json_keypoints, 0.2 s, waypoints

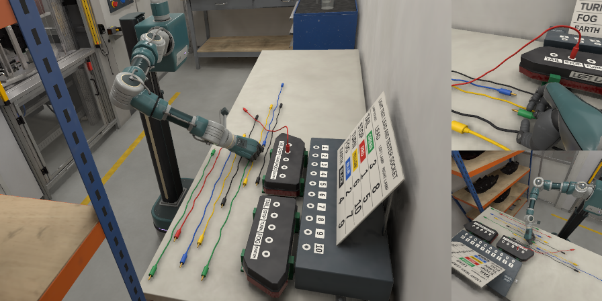R 492 -337 1, 0 54 -84, 100 -1 0, 7, tips 18 31 106, 18 63 107, 6 43 74, -10 40 66, -22 39 59. Base. Camera 776 -1452 788, -27 79 -55, 96 27 -10
{"arm": {"points": [492.4, -401.8, 101.8, 478.9, -337.1, 0.8, 506.1, -337.3, 0.7], "thumb": [17.8, 31.1, 105.5], "index": [18.1, 63.3, 107.1], "middle": [6.4, 43.3, 73.9], "ring": [-9.8, 40.1, 65.8], "little": [-21.6, 39.2, 59.2]}, "base": [0.0, 0.0, 0.000]}

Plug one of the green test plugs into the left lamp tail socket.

{"arm": {"points": [490.9, -397.8, 92.1, 481.2, -333.2, -9.1, 501.5, -333.4, -9.1], "thumb": [18.8, 38.1, 102.5], "index": [19.1, 56.3, 104.1], "middle": [6.4, 43.3, 70.9], "ring": [-9.8, 40.1, 62.7], "little": [-20.6, 39.2, 57.2]}}
